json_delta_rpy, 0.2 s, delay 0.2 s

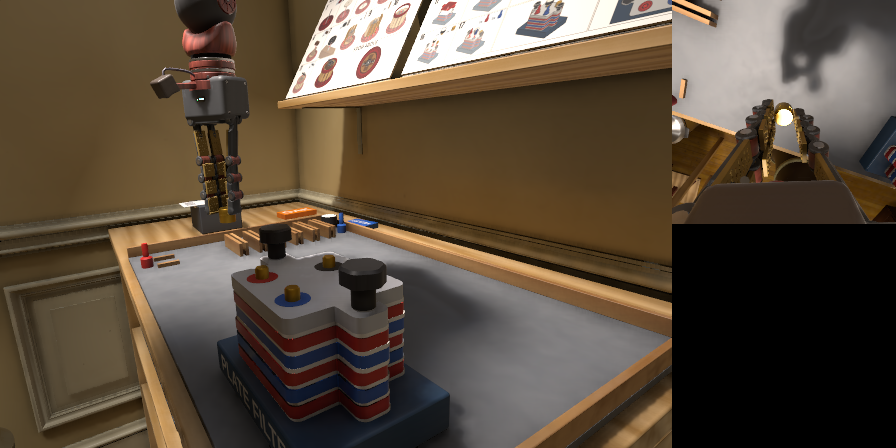R 435 331 153, -1 1 -100, 54 -84 -1, 23. Camera 350 -313 252, 38 90 -23, 92 -39 -4

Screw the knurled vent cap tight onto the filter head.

{"arm": {"position": {"x": 7.1, "y": -45.0, "z": 15.3}, "rotation": {"roll": -0.1, "pitch": 0.4, "yaw": 6.5}, "grip": 0.14}}
